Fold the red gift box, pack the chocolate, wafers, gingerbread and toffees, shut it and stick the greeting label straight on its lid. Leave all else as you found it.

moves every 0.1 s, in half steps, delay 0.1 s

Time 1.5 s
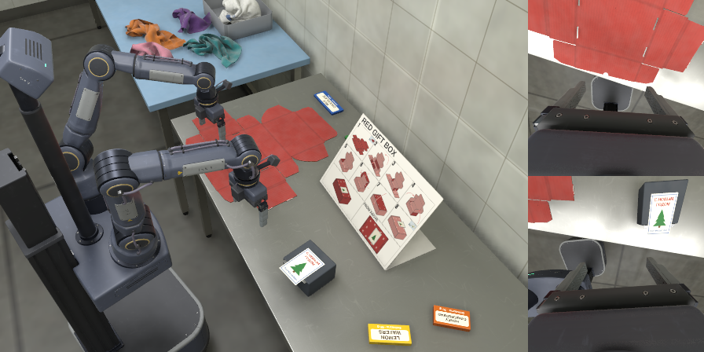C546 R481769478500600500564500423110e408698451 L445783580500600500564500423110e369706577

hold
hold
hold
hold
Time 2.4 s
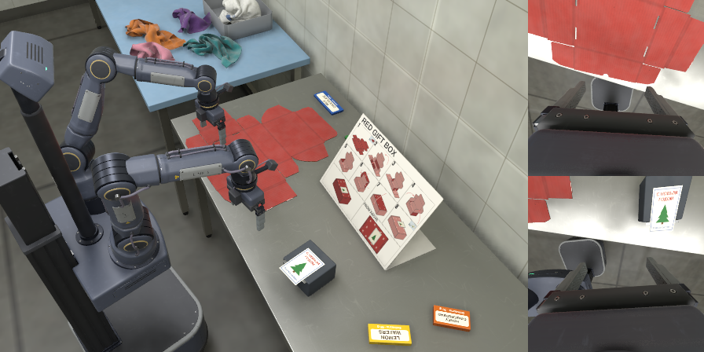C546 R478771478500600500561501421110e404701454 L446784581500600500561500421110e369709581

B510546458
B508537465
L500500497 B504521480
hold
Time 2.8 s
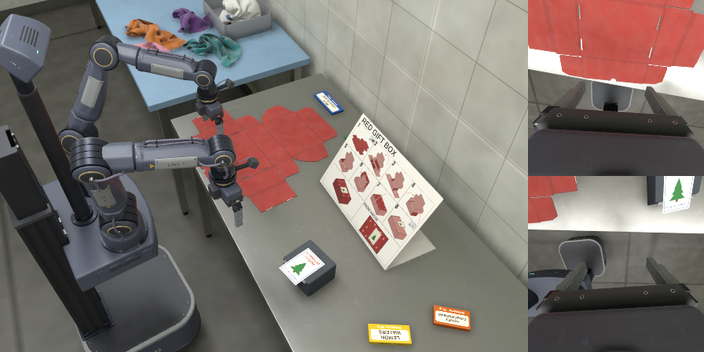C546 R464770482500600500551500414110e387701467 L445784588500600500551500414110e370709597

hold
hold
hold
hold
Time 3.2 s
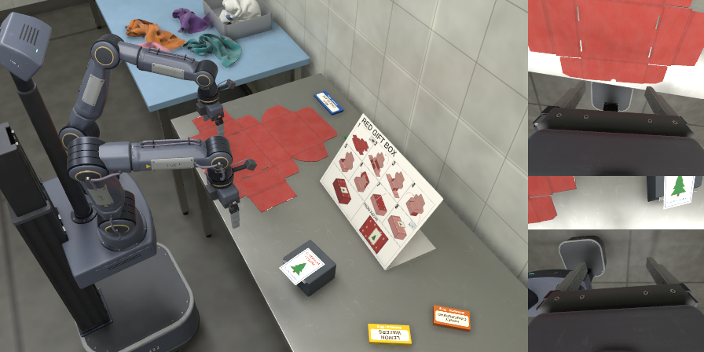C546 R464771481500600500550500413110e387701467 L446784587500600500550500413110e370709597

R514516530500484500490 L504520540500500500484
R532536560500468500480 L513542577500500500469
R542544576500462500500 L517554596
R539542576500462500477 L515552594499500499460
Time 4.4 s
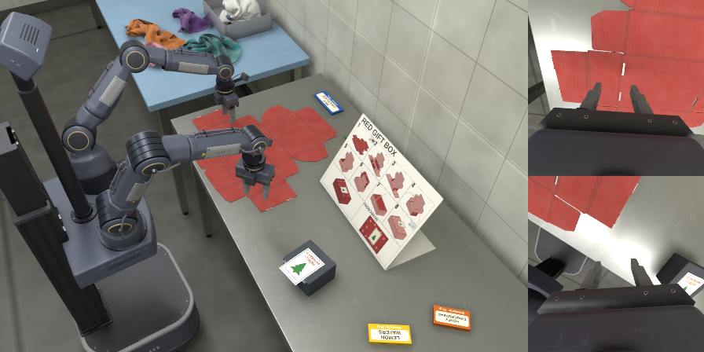C546 R485794518499600500593500465050e422709479 L455811635500600500550500413046e383728616

R539544573501462499500 L515552594500500500469
R537544574501462499490 L514548587
R539542573500462497500 L507530556
R539542570500462497490
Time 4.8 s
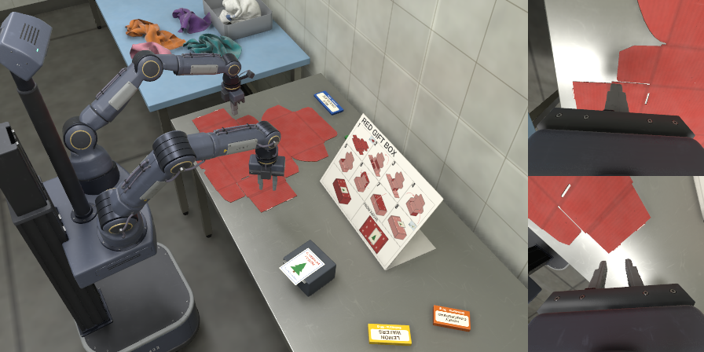C546 R494804534499600500600501493030e435718489 L459822655499600499550500413000e390743624

R538542571501462499500
R539544573500460500490
R540544571500462500500
R540544574501462499490
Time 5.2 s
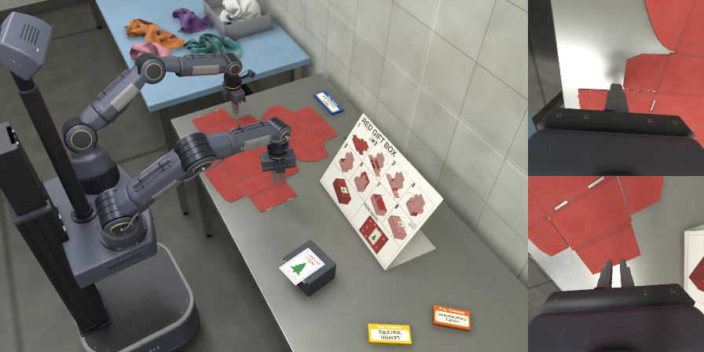C546 R503813549499600500598501521010e446730500 L459824657500600500550500413000e390745625

R539544573501462499500
R537540564500464497500
R522526542500478497500
R506506513501492499500
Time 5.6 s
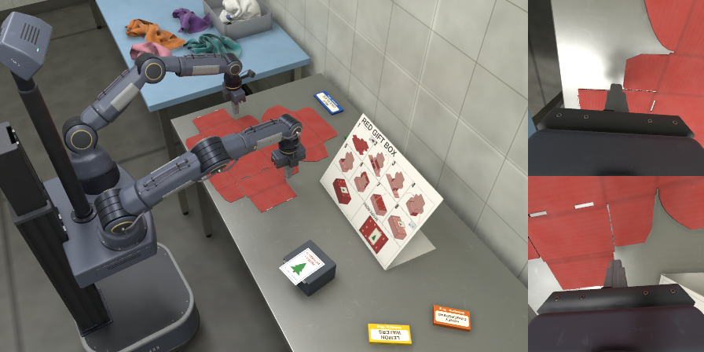C546 R511822564499600500588501547000e453747514 L459824657500600500550500413000e390745625

L499498499
hold
hold
hold
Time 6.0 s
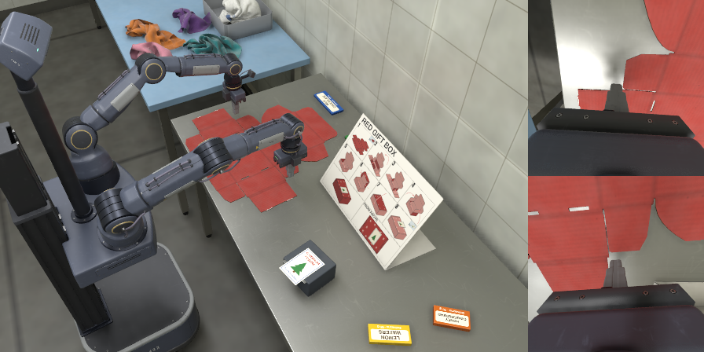C546 R512823566500600500586500551000e454749516 L460824657500600500550500413000e390745625

hold
L496496498
R497496497
hold
hold
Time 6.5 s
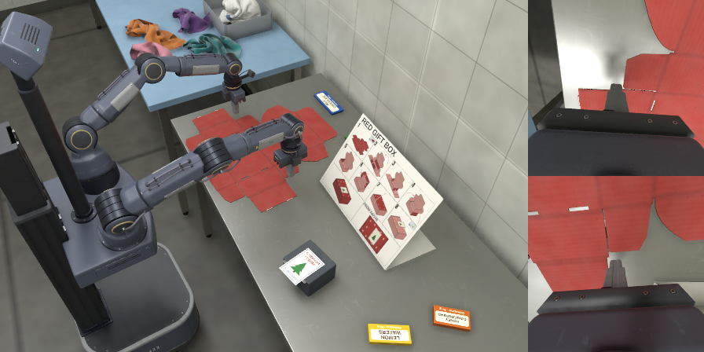C546 R512823566500600500586500551000e454748516 L459823657500600500550500413000e390745625

hold
R499520501499500499500 L500518500501500499500
R500538503 L501536501
R499536501 L500536500
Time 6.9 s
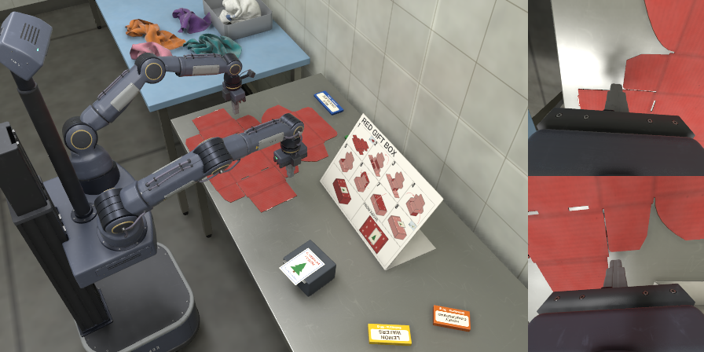C546 R513824566500600500586500550000e454749516 L460825657500600500550500413000e390745625

R496520498 L496518498
R479506489 L479504489
R463504480 L463502480
R450504472499500501500 L452502474
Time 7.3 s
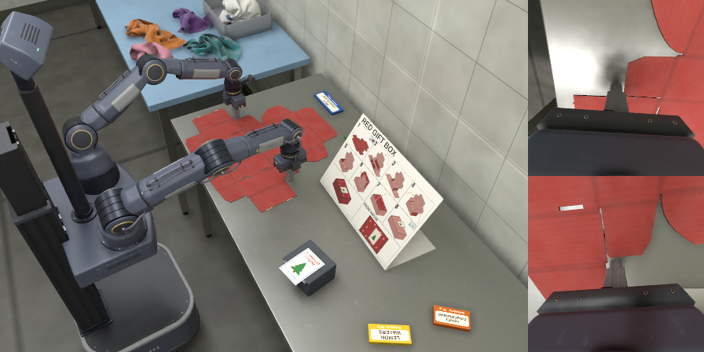C546 R512829566501600500586499550000e454749516 L459829657501600500550500413000e390745626

R450504472 L452502474
R450504472 L453504475
R453504475 L457502477
R467504484 L470502484
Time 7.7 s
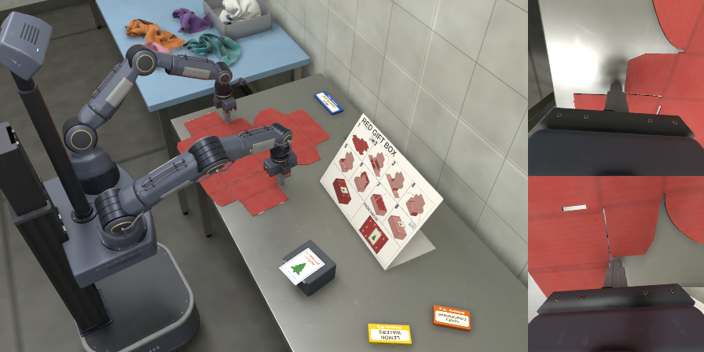C546 R503829561501600500587499550000e451740509 L450829652501600501550500413000e384735625

R485500492 L487498495
R497480494 L498480504
R497460494 L503458503500498500525
R462460497503500494500 L506460465
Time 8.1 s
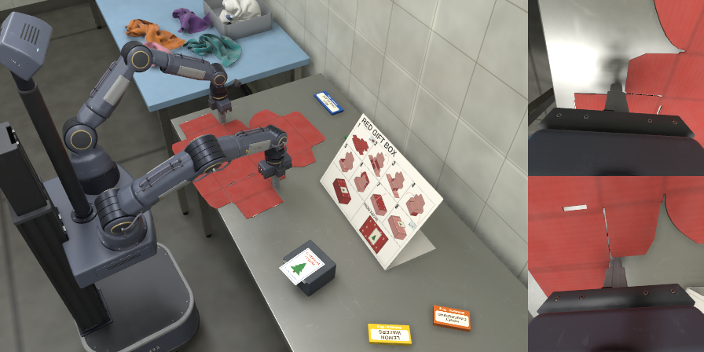C546 R499829559500600499586500550000e450737506 L446828650500600500550500413000e381732625

R415476496506500489500e459436461 L509478424500500500540
R388486493509500486500 L510490401500502500540
R386490493511500485500 L510492401500500500540
R387492494509500486500 L509494403500500500540
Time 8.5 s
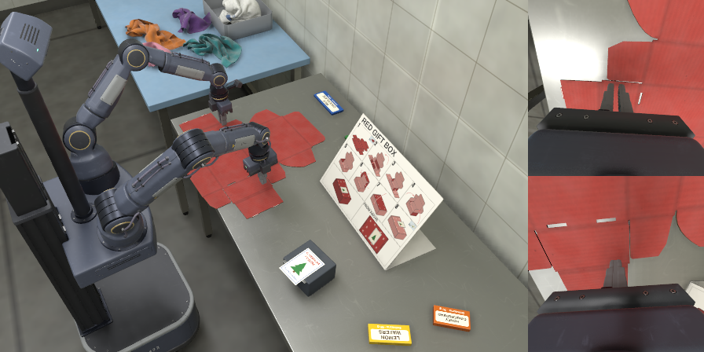C546 R485823558507600504586492550000e442725500 L448823638500600501550500414015e381727619

R387492494508500488500 L510494401500500500540
R387490494506500486500 L510492401499500499540
R387490494508500485500 L509492408499500499540
R387490494509500486500 L504494442500500500528
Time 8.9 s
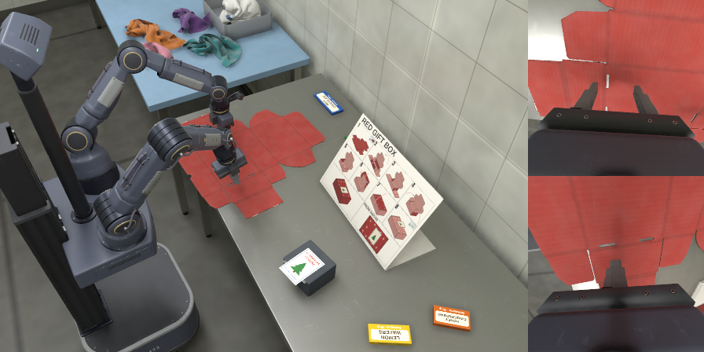C546 R462821557518598510585479549000e428712496 L450822617501600501550500414072e382723609

R387494494509500486500 L501498477
R386500496508500488500
R388510496508500488500
R401526498508500488500
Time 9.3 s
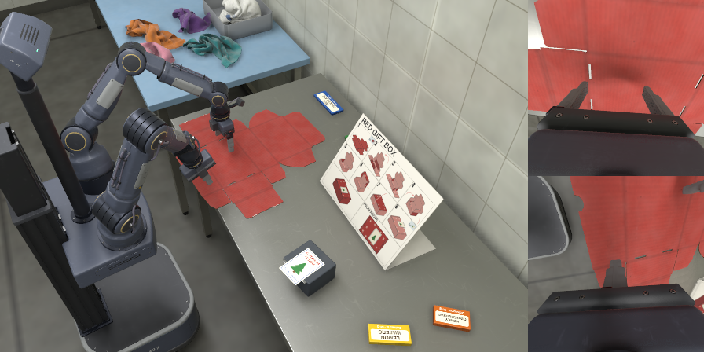C546 R435820556530594517581466547000e412703498 L451821609500600501551500414100e383722606

R409542501508500488500
R442532501506502492500
R476514500
hold
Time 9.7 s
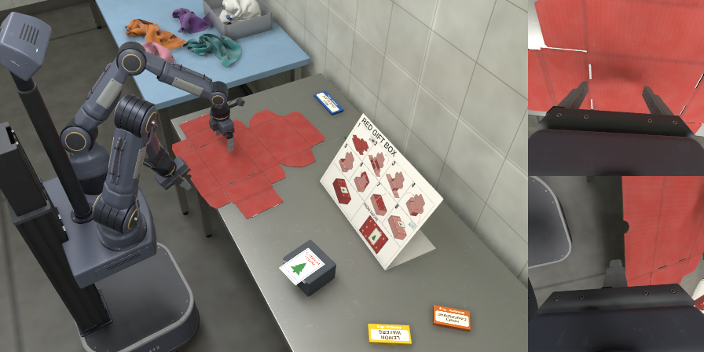C546 R420826556537591521578458546000e407703510 L451821610500600500550500414100e383722606

hold
hold
hold
R497500500
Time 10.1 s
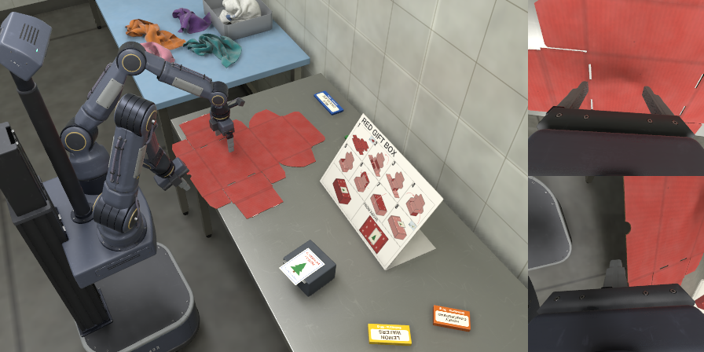C546 R420827556537591521579458545000e407703511 L451821609500600500550500414100e383722606

hold
hold
R508522503 L497522500499500501500
R517544509500498500500 L497544500
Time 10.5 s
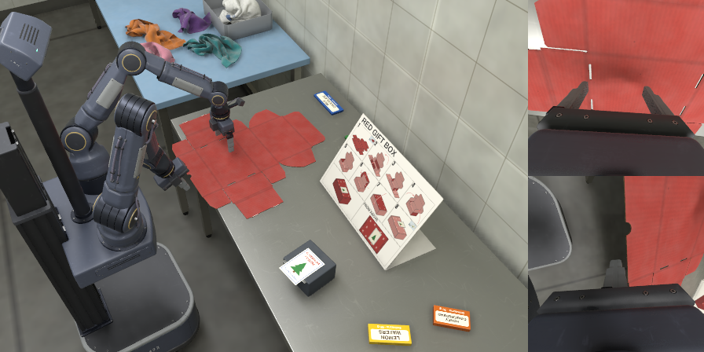C546 R420827557537591521579458545000e407704511 L451821609501600500550500414100e383722606

R521554511 L499552501
R519548509e531534555 L497538500
R519528509e521524535 L496520498
R521506511e508508509
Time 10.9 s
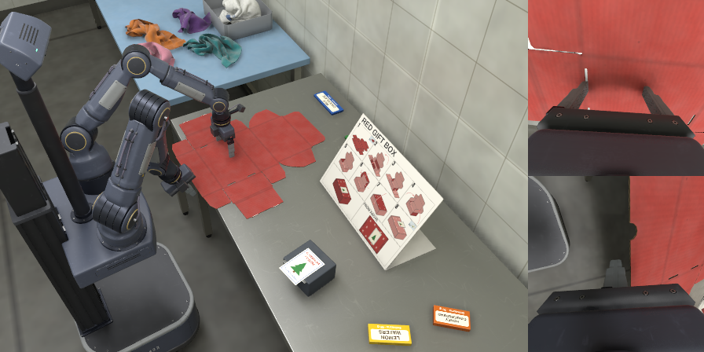C546 R425838559536591521578458546000e415711524 L451829610500600500551500414100e386725607

R515478508e487486480
R506458503e468472459
R507444505
R510440508501498499500
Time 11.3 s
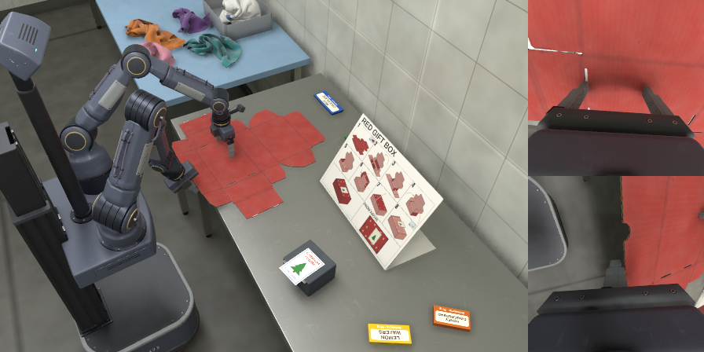C546 R427831560536591521578458546000e410706517 L451829610500600500551500414100e386726607

R515442511 L496520498
R523442517
R531444523
R538448527
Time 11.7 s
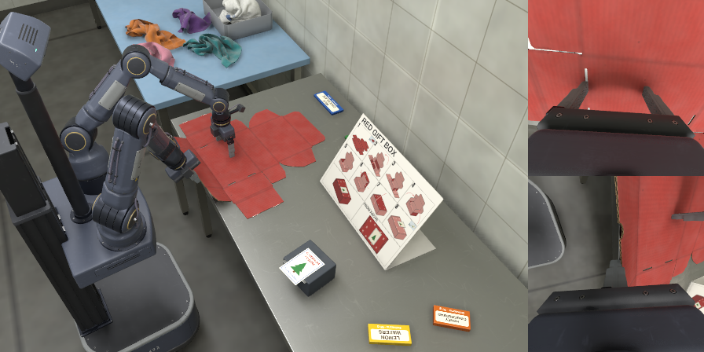C546 R430821562536591521578458546000e408703508 L451829610500600500551500414100e386726607

R541458530499500501500
R544468530498500504500
R559480530497498506500
R577494528495498510500
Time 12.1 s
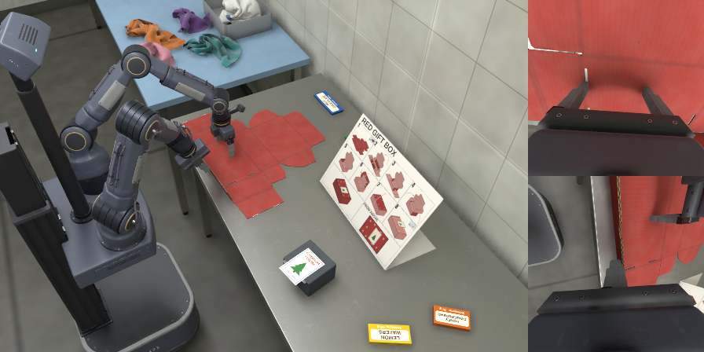C546 R441814568534592520579461547000e412704503 L451829610500600500551500414100e386726607

R580514522494500511500
R576534518494502511500
R557548516494500511500
R542554513492500510500
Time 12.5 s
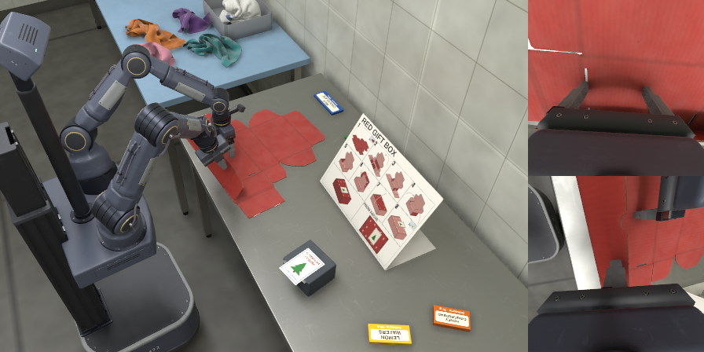C546 R455818573526595516582470549000e421709506 L451829610500600500551500414100e387726607

R526552508
R521558505497502503500
R518554502
hold
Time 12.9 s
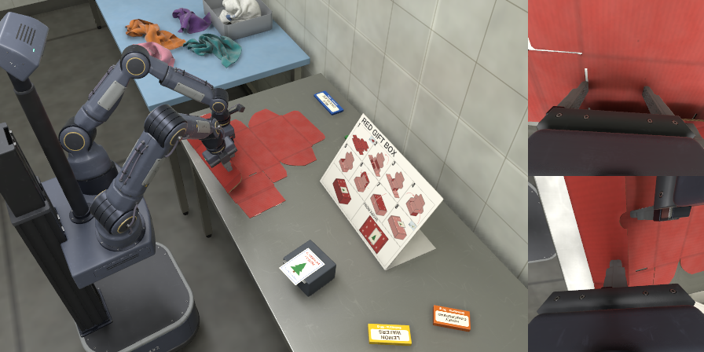C546 R458823574523596515583473549000e428714511 L451829610501600501551500414100e387726607

R501496501500500500510 L504504502500500500500
R496484498500500500505
L503504503
hold
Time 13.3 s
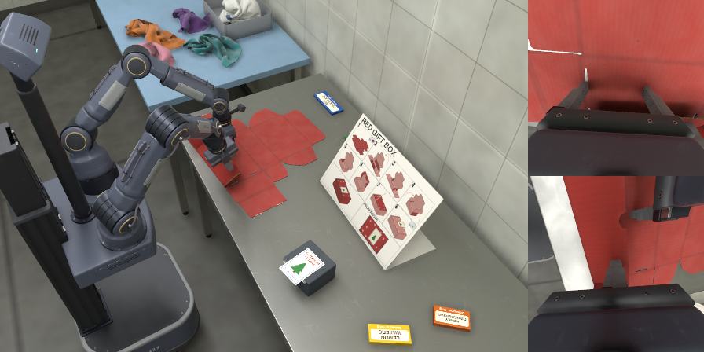C546 R458822575523596515583473550000e427714510 L452829610501600501551500414100e386726607

hold
hold
hold
hold
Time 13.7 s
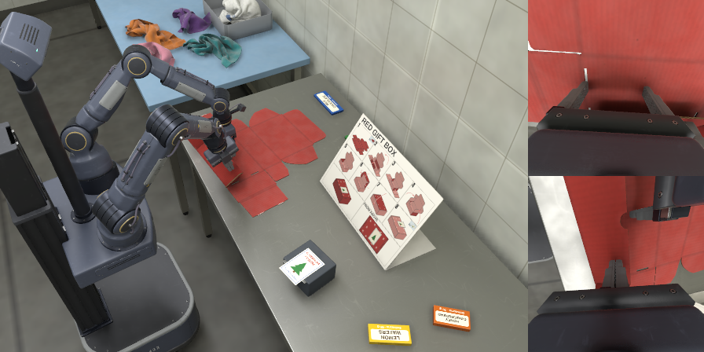C546 R458822575523596515583473549000e427714510 L452829610501600501551500414100e387726607

R496504498
hold
hold
R499506499499498501500
R504508499
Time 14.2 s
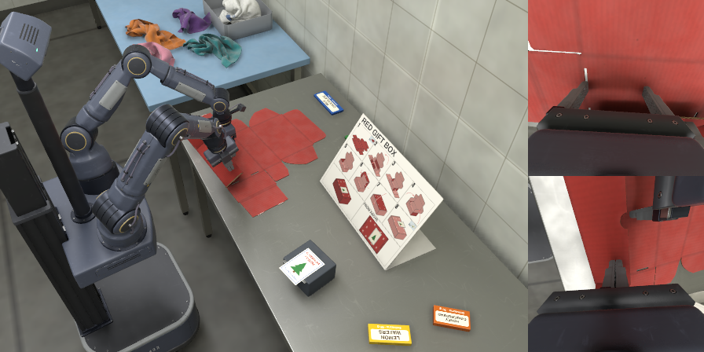C546 R458822575523596515582473549000e427714510 L452829610501600501551500414100e386725607

R507508499499498501500
R511508498499498501500
R511508498497498500500
R511510498497498500500
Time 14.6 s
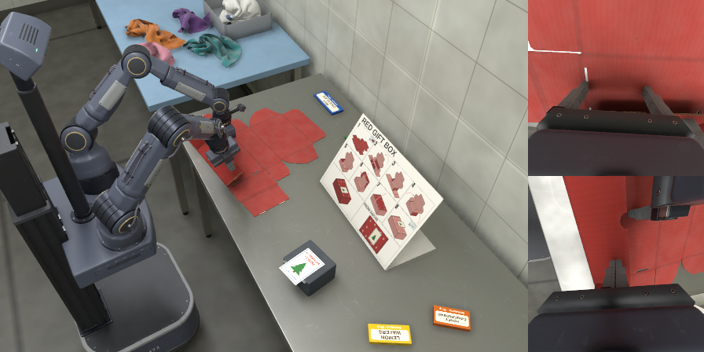C546 R460823575522596515581473551000e429715510 L452829610501600501551500414100e386725606

R509512498
R506514497
R506516497
R506520497
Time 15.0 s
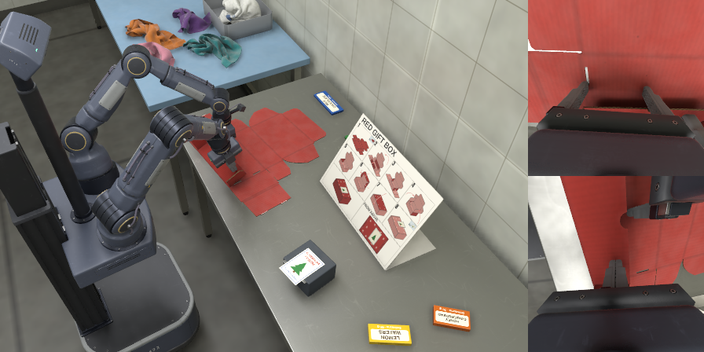C546 R461824575522596515581473552000e430716511 L452829610501600501551500414100e387726607

R506522497
R506524497
R506526497
R500500500500500500500 L500500500
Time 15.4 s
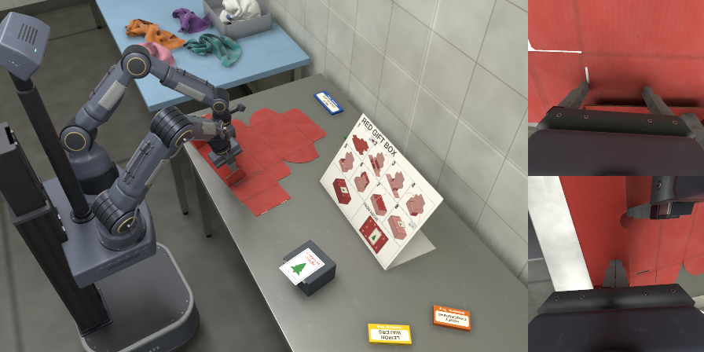C546 R461824575522596515581473552000e430716511 L452829610502600501551500414100e387726607

R500500497499500501500
hold
hold
hold
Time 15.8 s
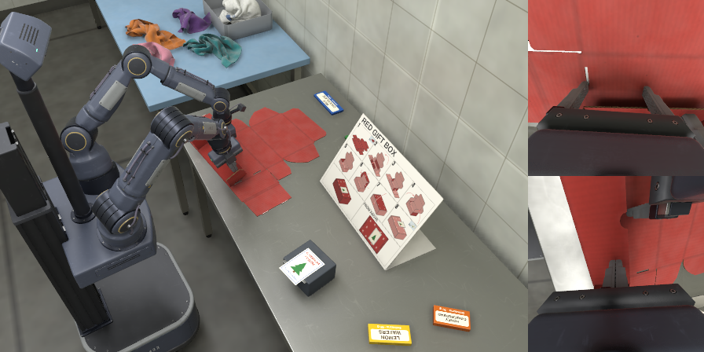C546 R461824575522596515581474552000e430716511 L452829610501600501551500414100e387726607

hold
R500506494 L500502500
R503502489497498500500 L501510499500492500500
R506498483496496501500 L503518500499488501500
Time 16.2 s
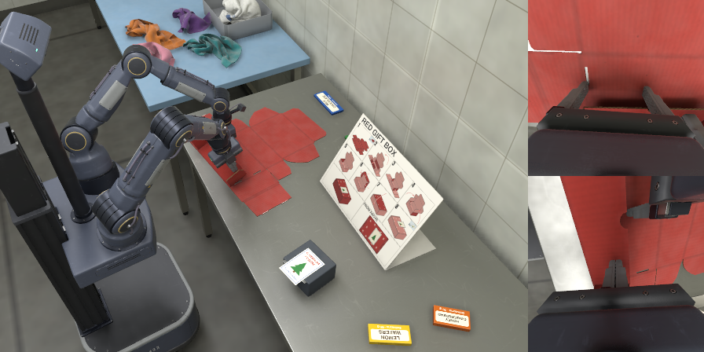C546 R461824575522596515581473552000e430716511 L452829610501600501552500414100e387726607

R505488485 L503520500499490501500
R498478489499500501510
R478474488499500501500
R458476481499500501520
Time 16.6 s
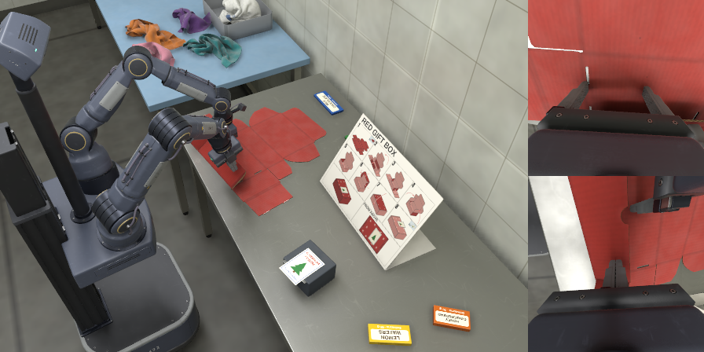C546 R461820573521597514580475554000e429715508 L452829610500600500555500417100e388727606

R449480479
R444480477497500503528
R429492472492500510500
R421504464488500516517
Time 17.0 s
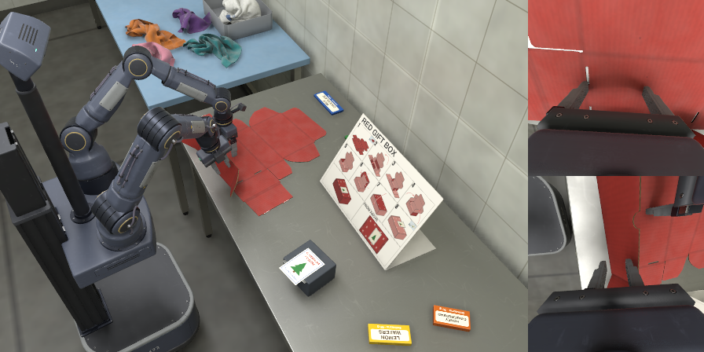C546 R450816568519597512581477555041e424710503 L452829610500600500555500417100e388727606

R444508451486500518500
R475506436489498515509
R489506429489500515500
R493506433491500514500
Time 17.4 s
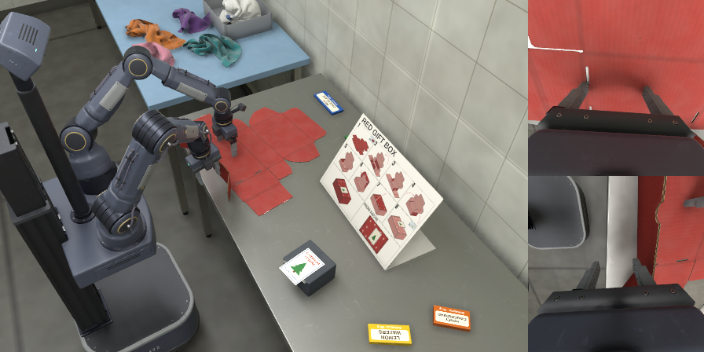C546 R440818555507600503582492556060e421708496 L452829610500600500555500417100e388727606

R495502459495500510500
hold
hold
hold
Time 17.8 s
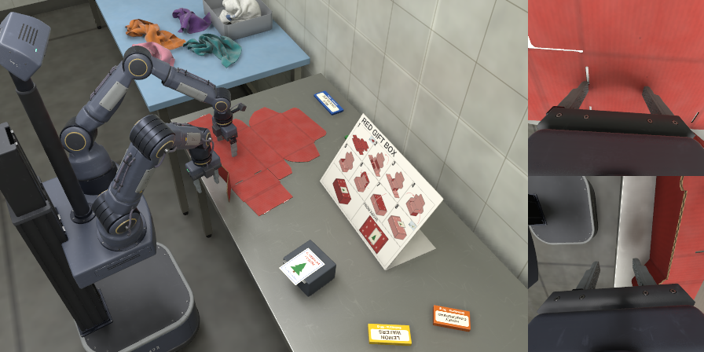C546 R440818550503600502583497556060e421708493 L452829610500600500555500417100e388727606

hold
hold
hold
R501500501
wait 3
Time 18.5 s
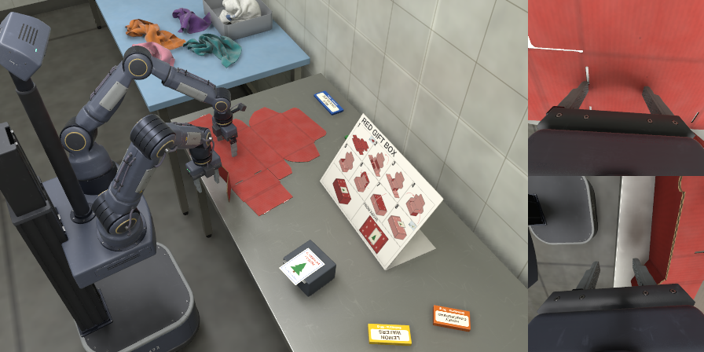C546 R440818550503600501583497556060e421708493 L452829610500600500555500417100e388727606

R520518477499498501500
R539536454497498503500
R548544443496498504500
R552536450497498503500
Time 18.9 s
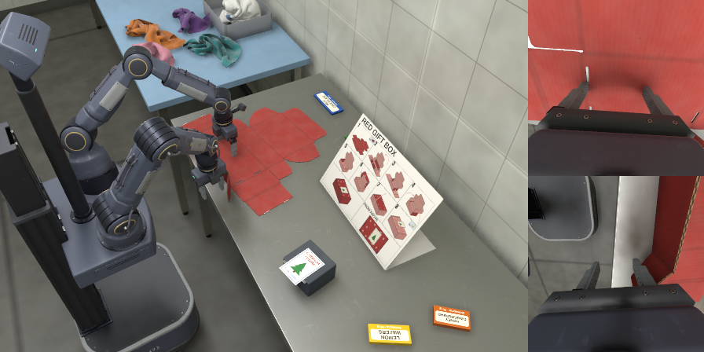C546 R445823544501600500582499557060e424709492 L452829610500600500555500417100e388727606

R570516479
R584492518
R574478549
R552472566
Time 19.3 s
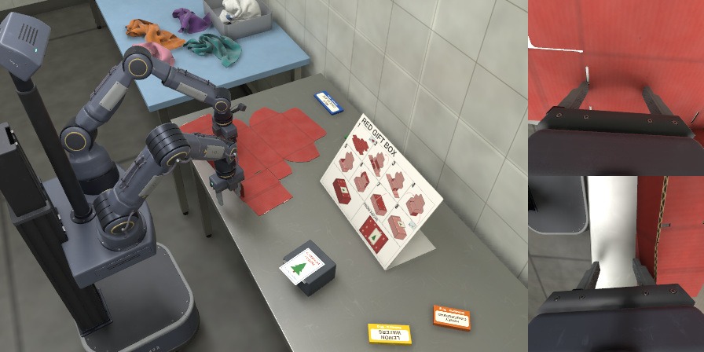C546 R461825542500600499582501558060e430714492 L452829610500600500556500417100e388727606

R522470578
R497474581
R475482574500500500500
R459490559
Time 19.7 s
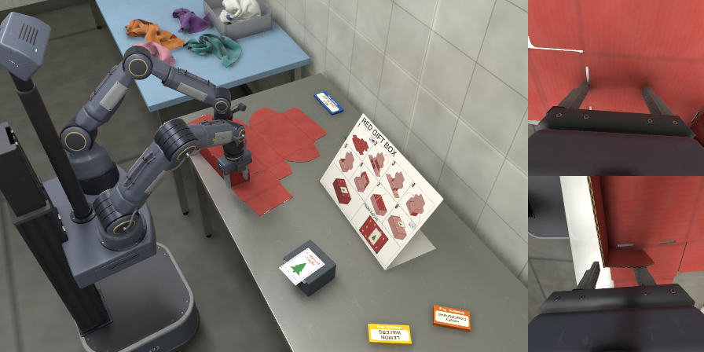C546 R464820558500600499582501558060e434717500 L452829610500600500556500417100e388727606

R447496543
R445500528
R461500514
hold
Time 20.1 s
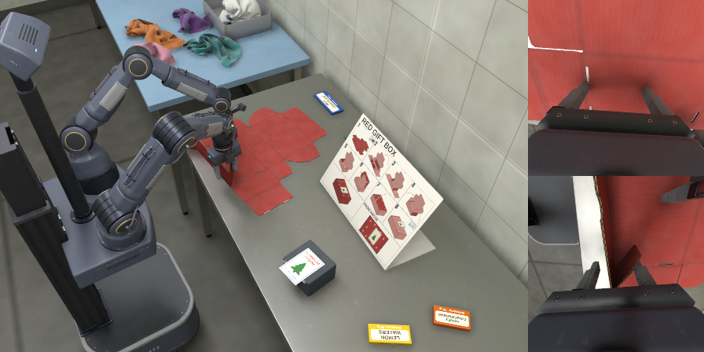C546 R454819566500600499582501558060e431716506 L452829610500600500556500417100e388727606

R497500500
R500500500500500500460
R500500500500500500460
R500500500500500500460
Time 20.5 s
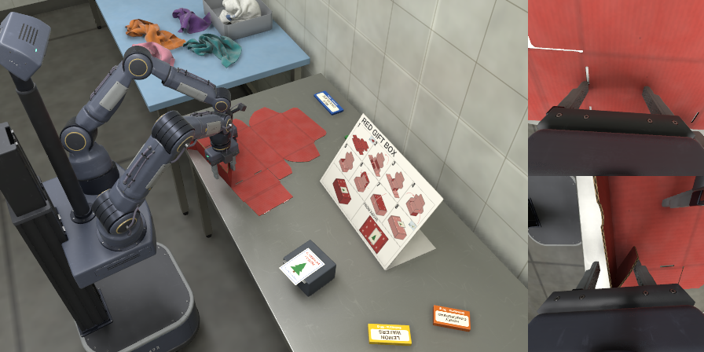C546 R454819566500600499582501558060e431716506 L452829610500600500556500417100e388727606

hold
R497500500
R497500500500500500465
hold
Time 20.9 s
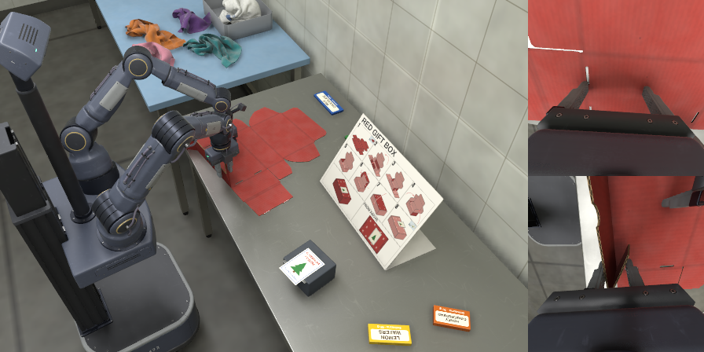C546 R453819566500600499582501558027e431716506 L452829610500600500556500417100e388727606

hold
R499498499500500500497
hold
hold
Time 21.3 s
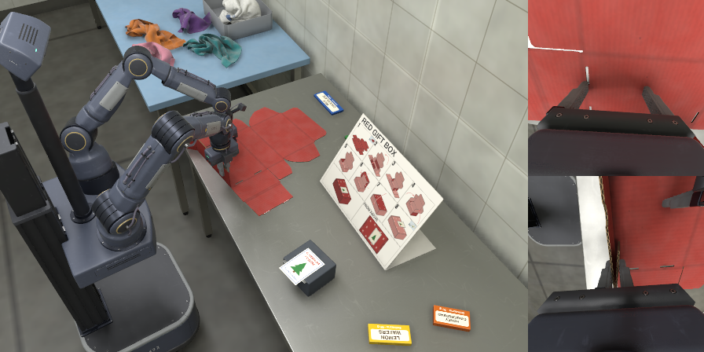C546 R453819566500600499582500558011e431716506 L452829610500600500556500417100e388727606

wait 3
R500492500500500500503
R500456500
R501418501500502500500
R506412500500514500500
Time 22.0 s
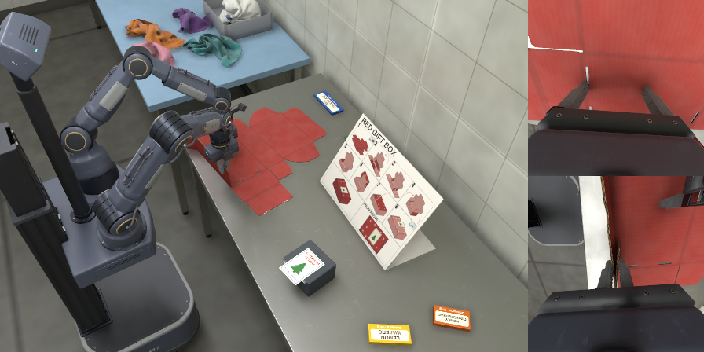C546 R454813566500600499582500557012e430715505 L453829610500600500556500417100e388727606

R516430499500530500500
R537458499499538501500
R554484500499538501500
R565498498500540500500
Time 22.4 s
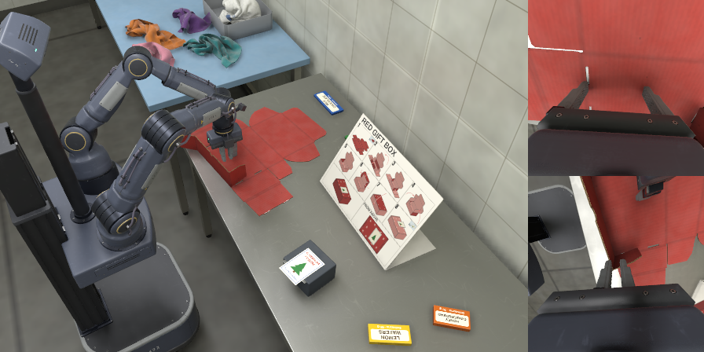C546 R459801566500600499592501539014e426712502 L453829610500600500556500417100e388727606

R568504498500540500500
R567506499500538500500
R565506498500538500500
R565504498500538500500
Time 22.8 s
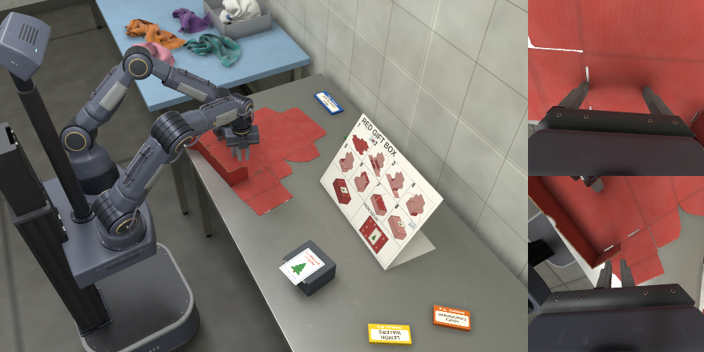C546 R475802566499600499600501507014e432717507 L453829610500600500556500417100e388727606

R565504498499538499500
R567504499500538497500
R564504499501538499500
R567506499500540500500
